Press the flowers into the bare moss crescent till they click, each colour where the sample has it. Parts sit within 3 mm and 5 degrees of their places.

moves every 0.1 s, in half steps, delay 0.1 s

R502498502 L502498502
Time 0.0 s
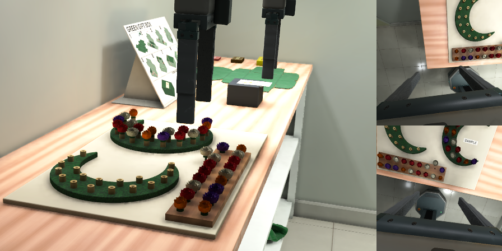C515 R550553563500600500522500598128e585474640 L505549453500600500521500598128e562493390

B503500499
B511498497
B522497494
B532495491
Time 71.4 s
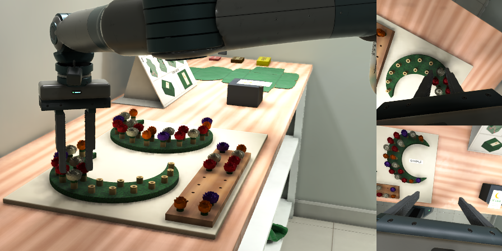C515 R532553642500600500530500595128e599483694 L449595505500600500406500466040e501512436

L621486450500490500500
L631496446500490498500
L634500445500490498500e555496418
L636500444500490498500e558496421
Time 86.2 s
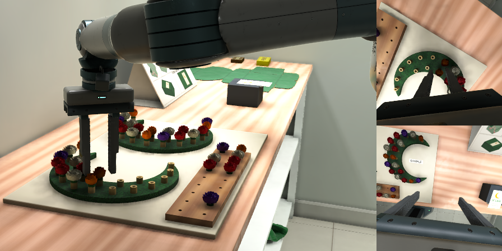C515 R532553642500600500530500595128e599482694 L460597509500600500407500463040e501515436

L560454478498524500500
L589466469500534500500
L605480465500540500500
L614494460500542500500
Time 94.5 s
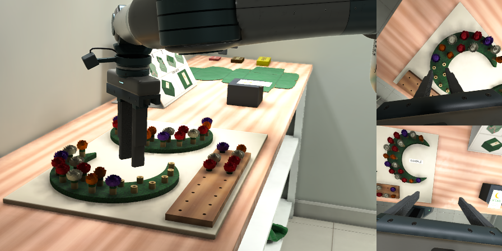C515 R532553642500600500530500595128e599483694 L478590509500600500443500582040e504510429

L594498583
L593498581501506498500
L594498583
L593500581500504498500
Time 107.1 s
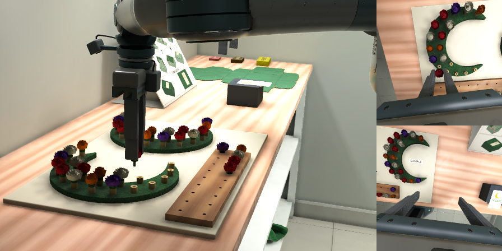C515 R532553642500600500530500595128e599483694 L478585502500600500522500598025e508505423

L502544500
L502556500
L502552500
L502544500
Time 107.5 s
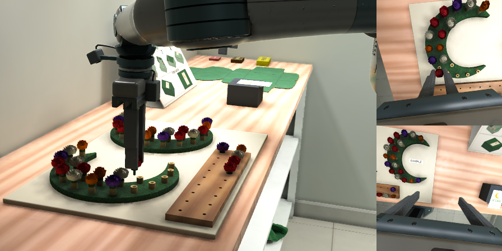C515 R532553642500600500530500595128e599483694 L478591502500600500522500598025e507508423

L502536500
L502532500
L502530500
L502522500
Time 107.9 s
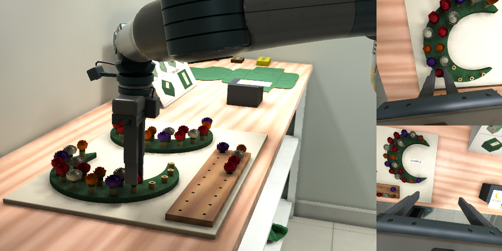C515 R532553642500600500530500595128e599483694 L478599502500600500521500598025e507512424

hold
L504508499
L504498499
L504494499
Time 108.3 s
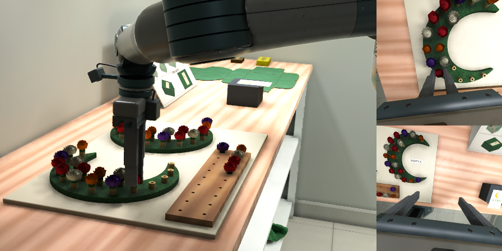C515 R533553642500600500530500595128e599483694 L478599502499600500522500598025e507512425

hold
hold
hold
hold
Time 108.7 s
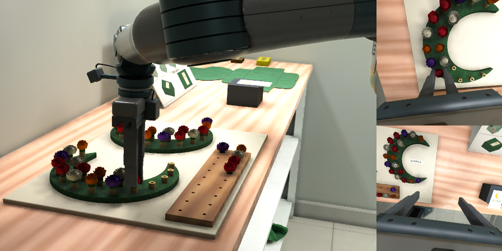C515 R532553642500600500530500595128e599483694 L478599502500600500521500598025e507512424

hold
L501496498498500500515
hold
hold
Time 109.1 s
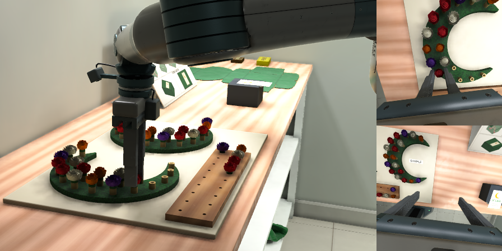C515 R532553642500600500530500595128e599483694 L478599502500600500521500598040e507512424

L502498500500500500500
L502496500
L504480501
L510460506500498500500
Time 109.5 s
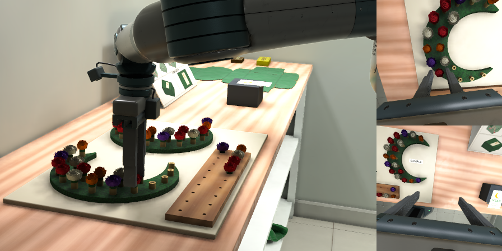C515 R532553642500600500530500595128e599483694 L478598502500600500521500598040e507512424

L529452526500490500500e491478513
L554454548500478500500e482476527
L578470571500470500500
L592484584500466500500
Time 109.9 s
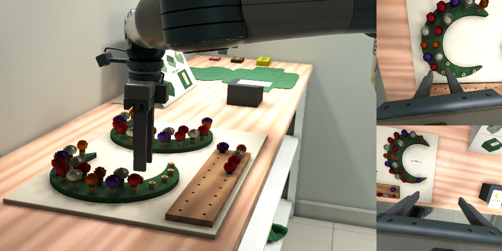C515 R532552642500600500530500595128e599482694 L484591507500600500514500599040e506508425

L597494589500466500500
L598498591500464498500
L600500590501464498500
L600498590502464500500
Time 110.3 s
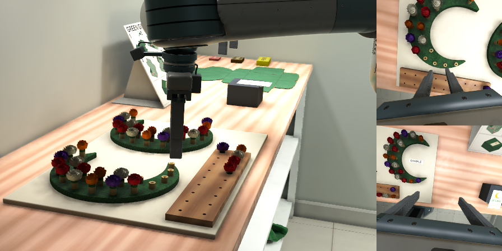C515 R532553642500600500530500595128e599483694 L500590523500600500493500600040e500509437

L600498590502464500500e468514607
L600498590500464500500
L600500590500464498500
L599500588500466500500
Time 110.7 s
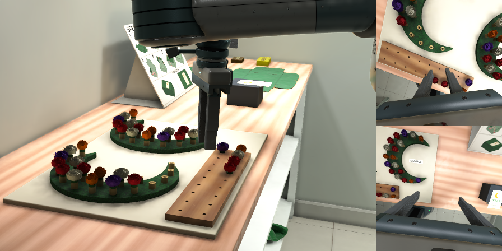C515 R532553642500600500530500595128e599482694 L517590538499600500472500596040e494512455

L589506580502464500500
L577512567502466500500
L553522546502468500500
L534526526502476500500
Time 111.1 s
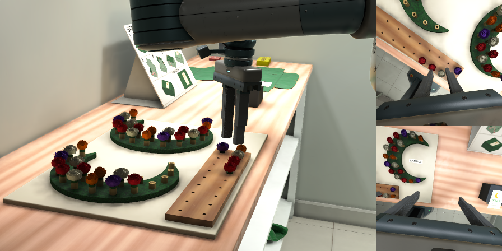C515 R532553642500600500530500595128e599482694 L531591552500600499452500588040e492516476

L515520511502484500500
hold
hold
hold
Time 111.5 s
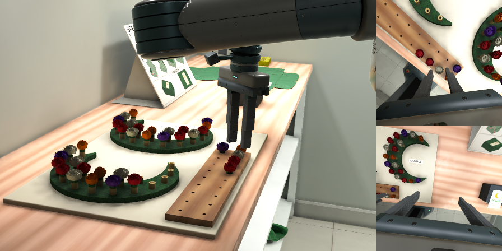C515 R532553642500600500530500595128e599482694 L534595555500600500445500583040e493521481

hold
L501518498
L501536498
L501544498
L501536498e504520501
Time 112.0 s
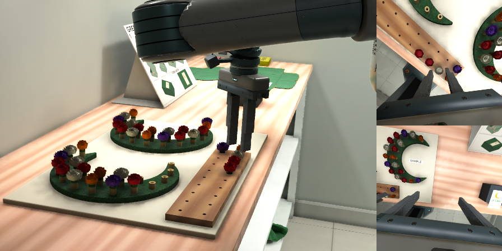C515 R532553642500600500530500595128e599482694 L534596555500600500445500583040e493523481

L501522498
hold
hold
L501498498500500500460
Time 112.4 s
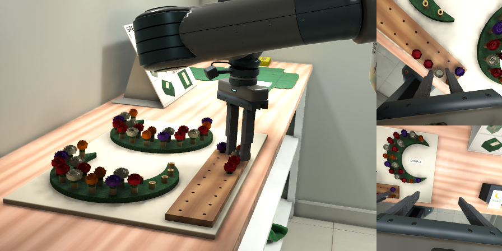C515 R532553642500600500530500595128e599482694 L534602555500600500445500583040e493525481

hold
hold
hold
L501496498
L501482498
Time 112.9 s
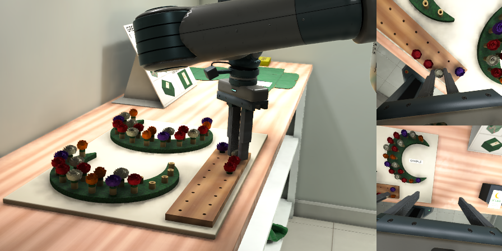C515 R532553642500600500530500595128e599482694 L534602555500600500445500583027e493525481

L501464498
L501446498
L499436494
L482432480
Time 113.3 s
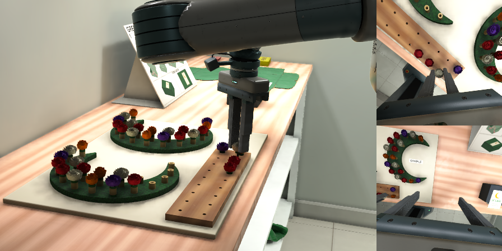C515 R532553642500600500530500595128e599482694 L534598555500600500445500583027e493522481

L460434459
L435452432500502500500
L418470414
L407488404500502500500e518478367
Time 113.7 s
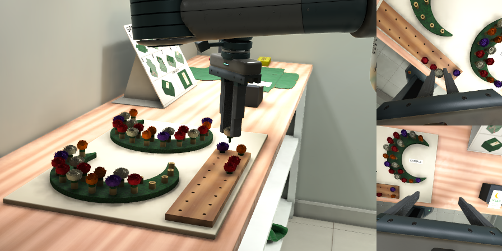C515 R532553642500600499530500595128e599482694 L527586547500600500445500584027e492514473

L404494401e525478372
L402498401500502500500
L402498401
L402498401
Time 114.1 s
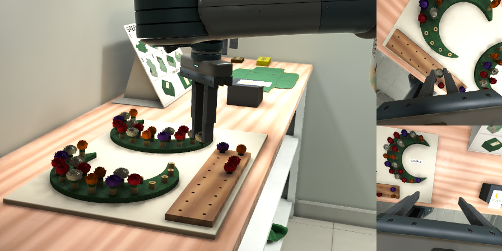C515 R532553642500600500530500595128e599483694 L510585531500600500446500584027e496510450

L404500401499502502500
L413500411
L427498424
L446498444e521488460
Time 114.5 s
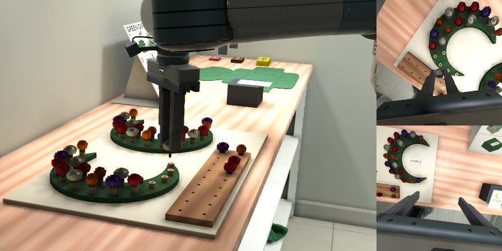C515 R532553642500600500530500595128e599483694 L493585515500600500447500585027e503509432

L463498460500502500500e513492478
L480498478
hold
hold
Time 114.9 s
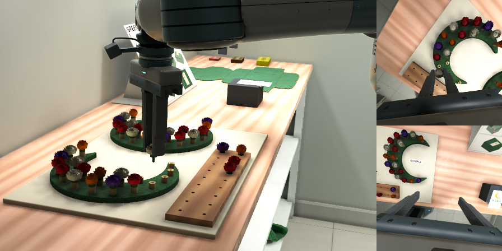C515 R532553642500600500530500595128e599483694 L487585508500600500448500585027e506508426

hold
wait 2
L502522500
L504546499
L504558499
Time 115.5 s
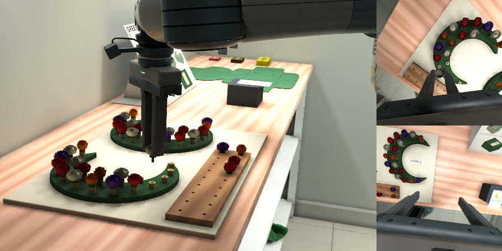C515 R532553642500600500530500595128e599483694 L487586508500600500448500585027e506508426

L502554500
L502544500
L502536500
L502532500
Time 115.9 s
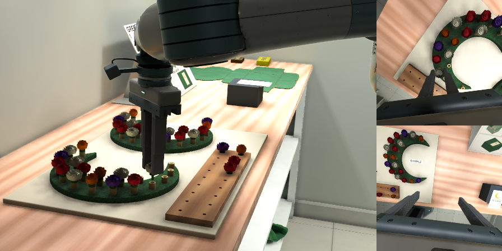C515 R532553642500600500530500595128e599483694 L487596508500600500448500585027e506513426

L502530500
L502522500
hold
L501506498
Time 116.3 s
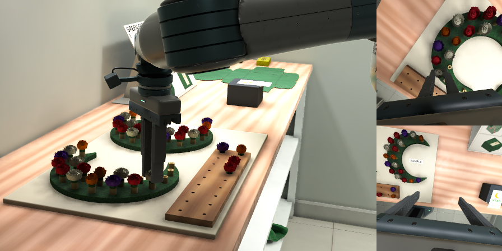C515 R532552642500600500530500595128e599482694 L487599508500600500448500585027e506515427

L501496498
L501494498
hold
hold
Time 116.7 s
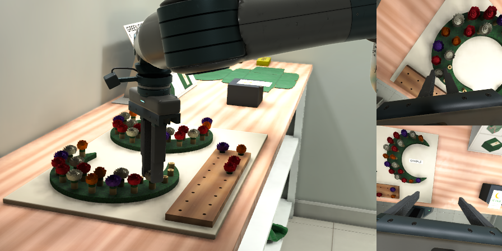C515 R532553642500600500530500595128e599483694 L487599508501600500448500585027e506515427

hold
hold
L502494501500500500513
hold
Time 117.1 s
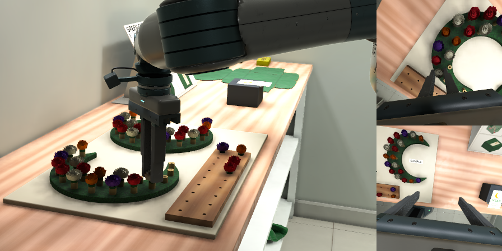C515 R532553642500600500530500595128e599483694 L487599508500600500448500585027e506515426

hold
hold
L501496498
L504482499
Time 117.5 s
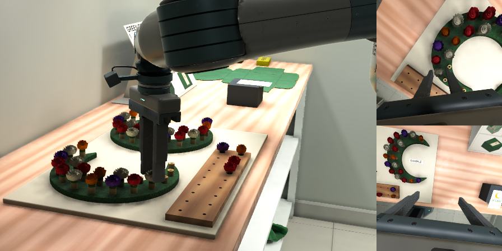C515 R532553642500600500530500595128e599483694 L487598508501600500448500585040e506515427

L509464502
L529454517
L554454532e486480524
L580468547e479488538
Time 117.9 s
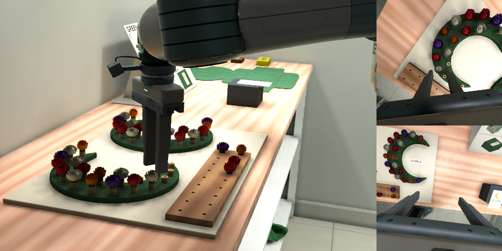C515 R532553642500600500530500595128e599483694 L489593510500600500448500585040e506513426

L595482556e474494550
L602494560
L605498564500500500500
L607498563
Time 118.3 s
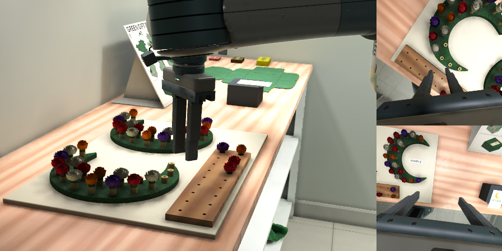C515 R532553642500600500530500595128e599483694 L505590519500600500448500585040e502512434

L605500562
L594506554
L580514547
L557522531
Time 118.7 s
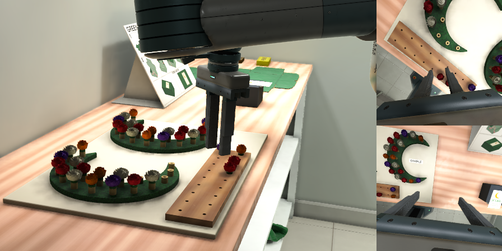C515 R532553642500600500530500595128e599483694 L522591530500600500448500585040e497515448

L536526518
L516520506
hold
hold
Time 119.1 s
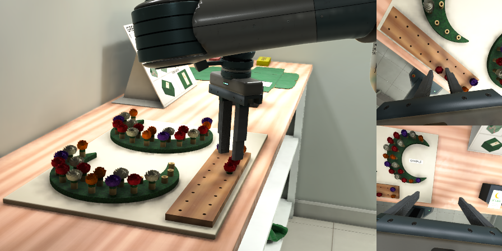C515 R532553642500600500530500595128e599483694 L528595533500600500448500585040e495519456

hold
L501518498
L501534498
L501542498
L501536498e504520501
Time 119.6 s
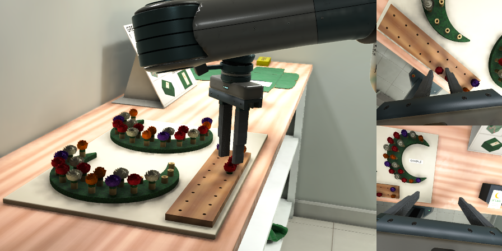C515 R532553642500600500530500595128e599483694 L528597533500600500448500585040e496522455

L502522500
hold
hold
L501498498500500500460
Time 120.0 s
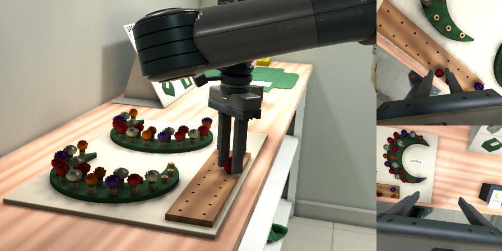C515 R532553642500600500530500595128e599483694 L528602533500600500448500585040e496524456

L501498498
hold
hold
L502496500
L502482500
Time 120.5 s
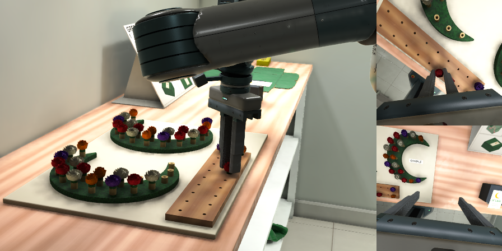C515 R532553642500600500530500595128e599483694 L528602533500600500448500585025e496524456

L502466500
L501446498
L499436496500502500500
L479432489500514500500
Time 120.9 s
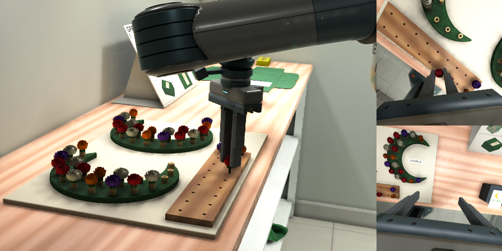C515 R532553642500600500530500595128e599483694 L528598533500600500448500585025e495521456

L453436479500530500500
L421452467500540500500
L398470458500544500500
L384486451500544500500e522470426
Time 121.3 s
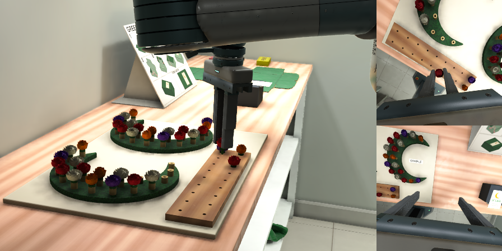C515 R532553642500600500530500595128e599483694 L521587531500600500460500592025e496513450

L380494450500546502500
L378498451500546502500
L380500452500546502500
L392498456499546502500
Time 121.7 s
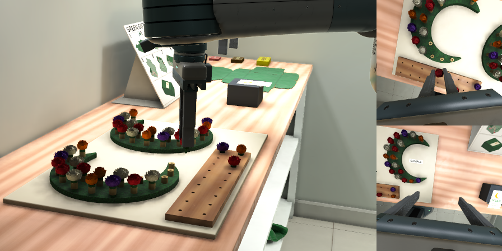C515 R532553642500600500530500595128e599482694 L501585523501600500486500599025e500508438

L410498461500546502500
L432498470499540502500
L453498479500532502500
L475498490500520502500
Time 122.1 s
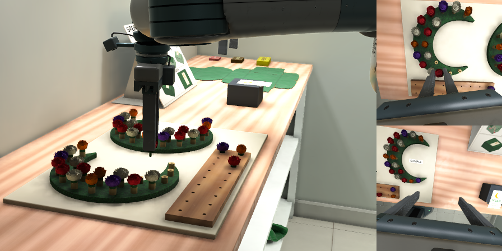C515 R532553642500600500530500595128e599482694 L484585516501600500513500599025e502508433

hold
L498498499
hold
hold
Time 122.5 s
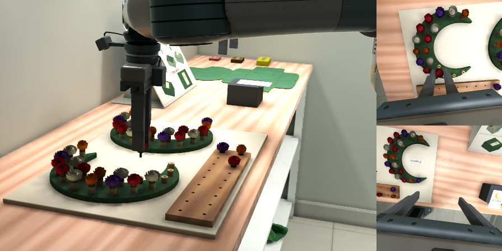C515 R532553642500600500530500595128e599482694 L480585515500600500521500598025e502508433

L502522500
L501546498
L503558497e497526511
L503554497
L502542500
